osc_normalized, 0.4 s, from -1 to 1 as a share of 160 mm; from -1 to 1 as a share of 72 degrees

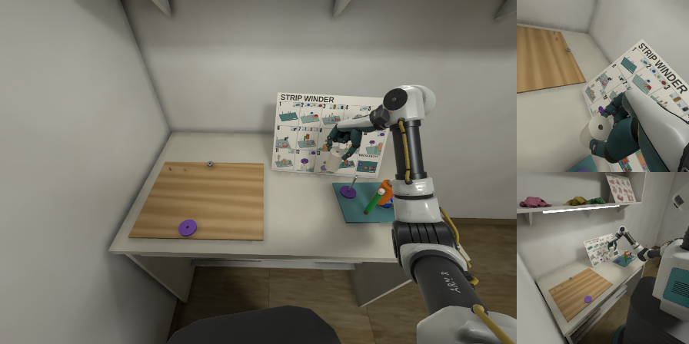R 545 -333 184, -11 17 -98, 85 53 0, 25, tips 15 19 124, 15 73 125, 6 45 63, -10 43 56, -22 42 51. Base. Head -8 43. Camera 102 -16 598, 68 -10 -72, -14 -99 1

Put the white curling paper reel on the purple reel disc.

[-0.219, -0.413, 0.079, -0.001, -0.001, 0.007, 0.80, -0.011, -0.002, -0.001, 0.000, 0.000, 0.000, 0.000, 0.000, 0.000, 0.000, 0.000, 0.000, 0.000, 0.000, 0.000, 0.000, 0.000, 0.000, 0.000, 0.000]
